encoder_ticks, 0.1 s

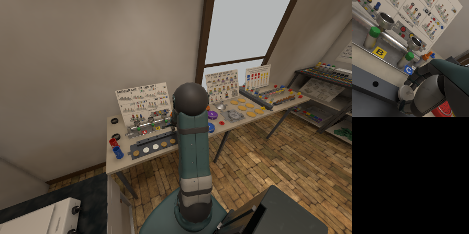R joints 30 22 124 -3 0, 505 -242 50, 0 0 -100, 86 -50 0, 31, tips 15 23 124, 24 69 126, 6 70 125. Torso joints 549. Base. Head -38 41. Camera 7 121 709, 60 -47 -65, -62 -79 0
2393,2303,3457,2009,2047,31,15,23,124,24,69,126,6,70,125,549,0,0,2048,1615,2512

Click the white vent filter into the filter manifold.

2393,2303,3458,2008,2047,16,17,37,121,23,63,124,6,63,123,549,0,0,2048,1615,2512
